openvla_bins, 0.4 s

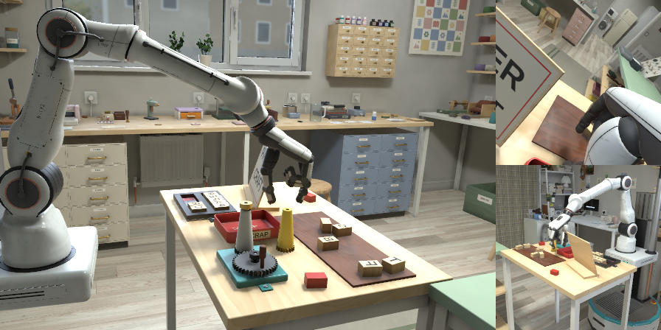R 101 83 1134, -4 98 20, 97 -1 25, 35, tips 21 28 177, 21 105 178, 9 62 105, -14 57 94, -30 56 84. Camera 435, 3 -97 -24

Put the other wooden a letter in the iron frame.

146 129 122 130 76 114 65 128 128 128 128 128 128 128 128 128 128 128 128 128 128 128
